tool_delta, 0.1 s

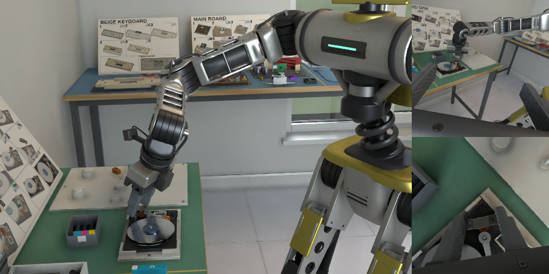R -159 486 896, -36 91 19, 46 0 89, 40. L 310 253 618, -73 10 67, 68 3 73, 110. Base. Camera 1327, -1 35 94, 100 3 0

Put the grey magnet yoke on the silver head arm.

R498500504500500500492 B500500500
